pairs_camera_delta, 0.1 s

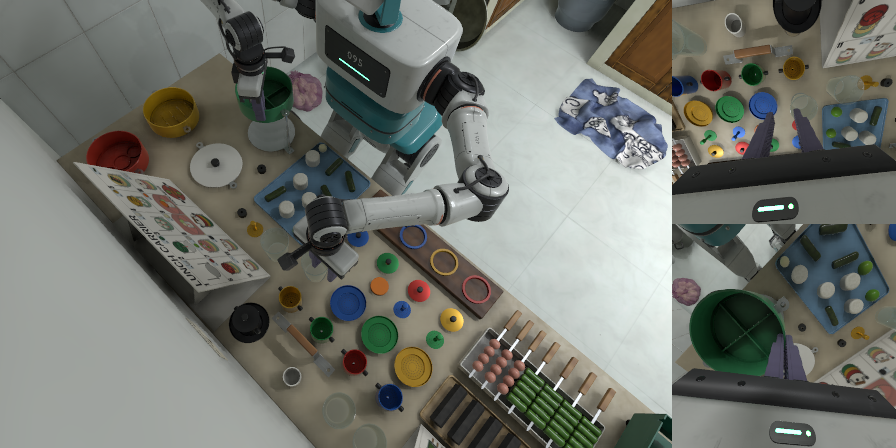R -196 -286 1067, -4 40 92, -6 91 -40, 3. L -25 99 905, -3 41 91, -73 -63 26, 36. Base. Camera 1045, 4 -41 -91

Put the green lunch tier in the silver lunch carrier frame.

R: position x=+0 y=+4 z=+11 rotation rx=+0.2 ry=+0.0 rz=+0.0 grip=-3 | L: position x=+0 y=+0 z=+0 | base forward=+0 left=+0 turn_left=+0.0
